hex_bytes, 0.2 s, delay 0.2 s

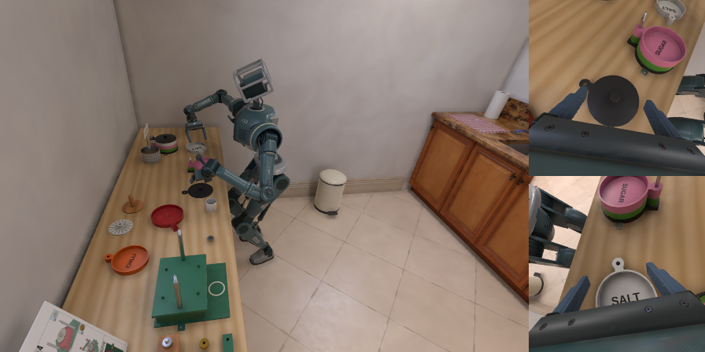R -393 874 1746, 34 79 -51, -84 1 -54, 100. L -284 872 1272, -39 74 55, 83 1 56, 100. Base. Camera 1769, 4 55 84, 100 -7 0

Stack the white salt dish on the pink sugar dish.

7D08079337F68197F5952800800800800800800174800800800
